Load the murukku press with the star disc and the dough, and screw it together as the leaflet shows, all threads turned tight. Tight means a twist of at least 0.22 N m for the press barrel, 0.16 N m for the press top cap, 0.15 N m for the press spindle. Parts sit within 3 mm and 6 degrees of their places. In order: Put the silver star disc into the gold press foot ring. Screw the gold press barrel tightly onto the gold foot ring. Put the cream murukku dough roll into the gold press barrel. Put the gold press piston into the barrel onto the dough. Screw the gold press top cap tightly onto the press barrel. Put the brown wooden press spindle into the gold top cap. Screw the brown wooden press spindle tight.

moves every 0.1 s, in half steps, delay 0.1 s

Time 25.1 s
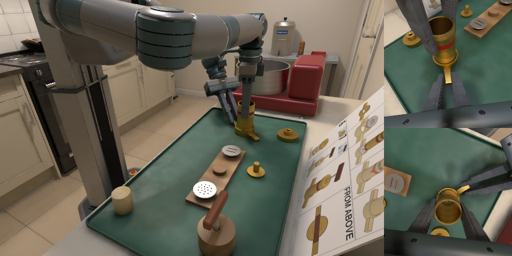C528 R540585427500600500539500592055e484515363 L535600442527573437408500461017e522550568

R498500501500644500500e500516504
R498500501500644500500
R498500501500644500500
R498500501500644500500
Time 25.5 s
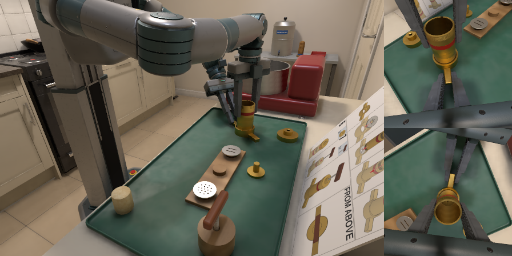C528 R540585427500600500595500532055e484517364 L535600442527573437408500461017e522550568

R498500501500612500500
R498500501500566500500
hold
hold
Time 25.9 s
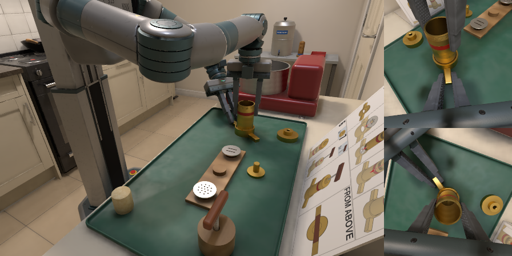C528 R540585427500600500594500465055e483520364 L535600442527573437408500461017e522550568

hold
R499498503500452500511
R499500503500404500500e504484499
R498498501500366500500
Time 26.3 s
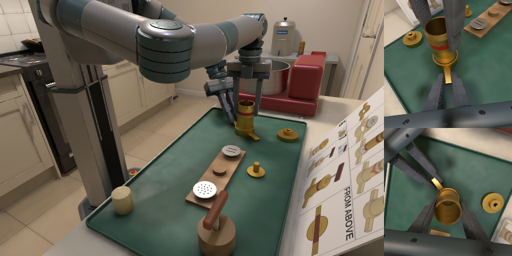C528 R540585427500600500594500467061e483520364 L535600442527573437408500461017e522550568

R498498501500356500500
R498496501502354499500
R498496501502354499500
R498496501502354499500
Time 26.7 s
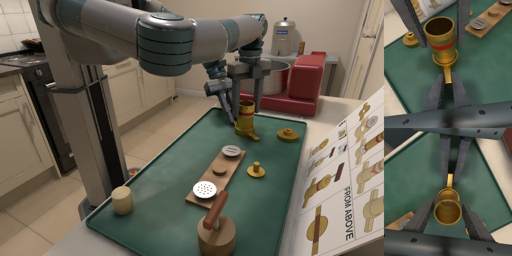C528 R540585428500600500589500545066e484517364 L535600442527573438408500461017e522550568

R498498501500354500500
R498498501499354498500e504482500
R499498503499354498500
R498498501500354500500
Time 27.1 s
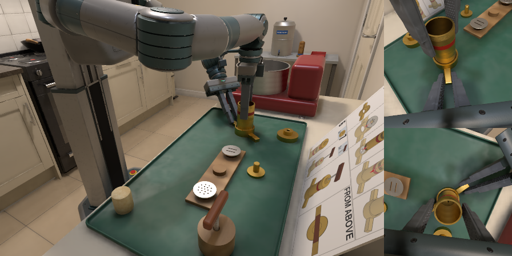C528 R540585427500600500525500597066e484514363 L535600442527573438408500461017e522550568

R496498501500354500500
R498498501500354500500
R498498501500354500500
R498498501500354500500
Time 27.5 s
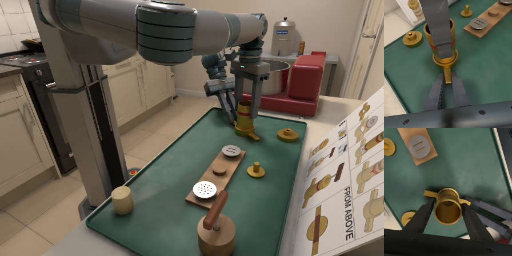C528 R540585428500600500443500582066e485512363 L535600442527573438408500461017e522550568

R498498501500354500500e505482502
R498498501500354500500
R498498501500354500500
R499498503500354500500
